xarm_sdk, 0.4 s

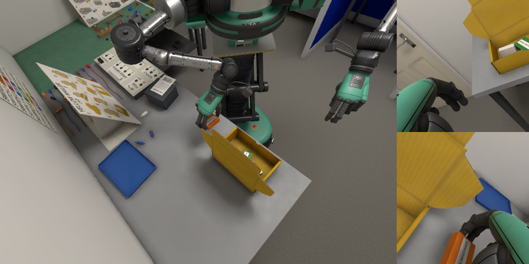R 400 -178 911, 0 -3 -100, 64 -77 3, 57, tips 15 11 124, 24 83 125, 6 83 125, -10 43 56, -22 42 51. L 439 242 967, 13 -6 -99, -88 46 -15, 60, tips 15 -9 124, 24 -84 125, 6 -84 125, -10 -40 66, -22 -39 60. Base. Camera 810 -163 1559, -49 -9 -87, 3 99 -12
right.set_servo_cartesian([399.8, -177.7, 910.5, 178.5, 1.2, 40.0])
right.set_gripper_position(506)
right.move_thumb(14.8, 11.1, 124.5)
right.move_index(23.8, 83.2, 125.4)
right.move_middle(6.5, 83.3, 125.3)
right.move_ring(-10.1, 43.1, 55.7)
right.move_little(-22.2, 41.8, 51.0)
left.set_servo_cartesian([439.2, 241.7, 966.9, -171.5, 0.4, -117.5])
left.set_gripper_position(530)
left.move_thumb(15.0, -9.3, 124.3)
left.move_index(23.9, -84.1, 125.3)
left.move_middle(6.2, -84.0, 125.4)
left.move_ring(-10.0, -39.8, 66.4)
left.move_little(-21.6, -38.6, 59.6)
base.move(0.0, 0.0, 0.0)

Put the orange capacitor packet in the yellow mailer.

right.set_servo_cartesian([457.4, -107.2, 913.6, 179.1, 6.7, 53.8])
right.set_gripper_position(374)
right.move_thumb(15.8, 27.2, 122.5)
right.move_index(23.2, 75.8, 125.1)
right.move_middle(6.3, 75.0, 124.2)
right.move_ring(-10.2, 43.3, 55.6)
right.move_little(-21.4, 41.0, 50.8)
left.set_servo_cartesian([439.3, 241.8, 966.5, -171.5, 0.4, -117.5])
left.set_gripper_position(528)
left.move_thumb(15.1, -9.7, 124.3)
left.move_index(23.9, -83.7, 125.3)
left.move_middle(6.1, -83.7, 125.5)
left.move_ring(-10.0, -40.0, 66.3)
left.move_little(-21.2, -39.1, 59.3)
base.move(-0.1, -0.1, 0.0)
